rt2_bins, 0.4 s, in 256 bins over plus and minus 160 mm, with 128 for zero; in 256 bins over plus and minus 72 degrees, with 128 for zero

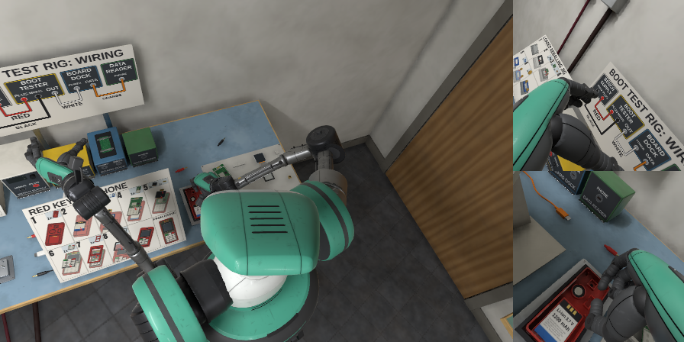R 417 -90 36, 5 14 -99, 99 9 6, 5, tips 18 32 105, 18 61 107, 6 44 73, -10 40 65, -22 39 59. L 541 240 459, 86 -44 -27, -47 -88 -4, 96, tips 15 12 123, 21 -106 124, 4 -106 125, -13 -107 122, -28 -104 102. Base. Camera -148 215 1326, 36 -36 -86, -56 -82 11

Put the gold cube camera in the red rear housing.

0 104 49 134 119 118 162 240 128 126 129 128 131 129 128 128 130 128 128 130 128 128 130 128 128 128 128 128 128 0 128 128 128 128 128 128 128 128 128 128 128 128 128 128 128 128 128 128
